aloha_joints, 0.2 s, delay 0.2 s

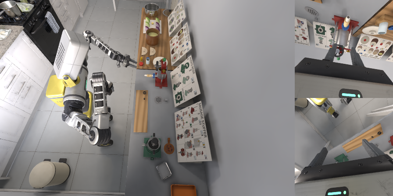R joints 121 40 -75 124 -50 103 -58, 260 -120 380, 0 1 -100, 50 87 1, 110. L joints 84 86 -99 132 23 -39 70, 476 295 216, 86 -15 -49, 17 99 0, 44. Torso joints 470. Base. Camera 436 -575 1161, 9 47 -88, 99 -14 3
[1.467, 1.505, -1.730, 2.300, 0.407, -0.678, 1.214, 0.40, 2.112, 0.698, -1.316, 2.162, -0.874, 1.793, -1.017, 1.00, 0.470, 0.000, 0.000, 0.000]

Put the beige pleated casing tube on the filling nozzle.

done
